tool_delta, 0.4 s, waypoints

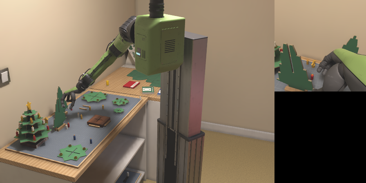R -454 816 1745, -21 90 -39, -90 -2 44, 42, tips 15 18 124, 23 75 125, 6 75 125, -10 40 66. Base. Camera 949, 0 38 92, 100 1 0

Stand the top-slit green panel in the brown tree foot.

R517500506500505502501t500500500i500500500m500500500r500500500
